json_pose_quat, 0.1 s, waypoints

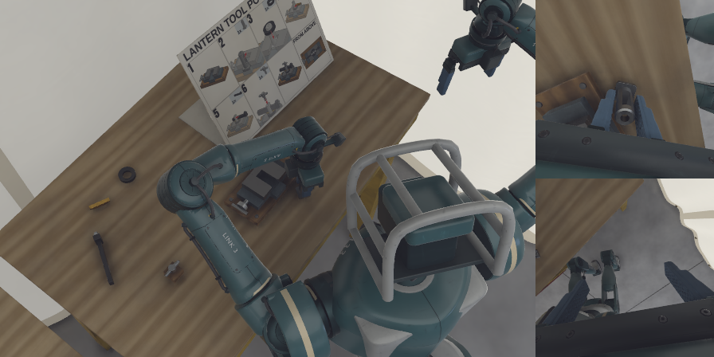R 333 -333 1143, 0 0 -100, 0 -100 0, 110. L 367 19 895, 0 -1 -100, -99 13 0, 28. Base. Camera -229 393 2096, 46 -22 -86, -42 -91 0
{"right": {"position": [0.333, -0.333, 1.143], "rotation": [0.001, -1.000, 0.001, -0.001], "gripper": 0.110}, "left": {"position": [0.367, 0.019, 0.895], "rotation": [0.003, 0.661, -0.750, 0.001], "gripper": 0.028}, "base": [0.000, 0.000, 0.000]}

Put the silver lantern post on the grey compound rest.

{"right": {"position": [0.333, -0.333, 1.142]}, "left": {"position": [0.367, 0.020, 0.895], "rotation": [0.001, 0.660, -0.751, 0.001], "gripper": 0.013}}
